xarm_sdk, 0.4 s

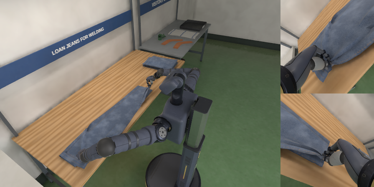R 511 -442 82, 7 0 -100, 100 0 7, 0, tips 16 38 125, 25 49 125, 6 48 125, -10 43 56, -22 41 51. L 506 470 16, 5 -1 -100, -95 31 -5, 0, tips 17 -48 124, 23 -60 125, 4 -33 117, -10 -40 59, -21 -40 53. Base. Camera -240 824 1184, 44 -64 -63, -84 -54 -4
right.set_servo_cartesian([510.9, -442.1, 82.3, 176.1, 0.0, 90.1])
right.set_gripper_position(0)
right.move_thumb(16.3, 38.2, 125.1)
right.move_index(25.0, 48.7, 125.3)
right.move_middle(5.7, 47.6, 124.9)
right.move_ring(-10.0, 43.2, 55.7)
right.move_little(-21.7, 41.5, 50.6)
left.set_servo_cartesian([505.8, 470.1, 16.2, -177.0, 0.2, -107.9])
left.set_gripper_position(0)
left.move_thumb(17.1, -47.9, 123.8)
left.move_index(23.3, -60.3, 124.6)
left.move_middle(4.0, -32.9, 117.3)
left.move_ring(-9.7, -40.2, 59.2)
left.move_little(-21.2, -40.3, 53.2)
base.move(0.0, 0.0, 0.0)

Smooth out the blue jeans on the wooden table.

right.set_servo_cartesian([511.1, -441.8, 82.4, 176.1, 0.0, 90.1])
right.move_thumb(20.5, 76.5, 103.7)
right.move_index(17.0, 30.1, 115.5)
right.move_middle(4.5, 31.9, 113.9)
right.move_ring(-10.1, 43.5, 55.5)
right.move_little(-21.0, 40.6, 51.4)
left.set_servo_cartesian([507.1, 470.9, 20.2, -177.1, 0.1, -107.6])
left.move_thumb(20.0, -80.1, 105.3)
left.move_index(20.7, -43.5, 118.2)
left.move_middle(3.5, -31.1, 116.0)
left.move_ring(-9.7, -41.7, 56.3)
left.move_little(-21.1, -40.8, 51.8)
base.move(-0.2, 0.0, 0.0)
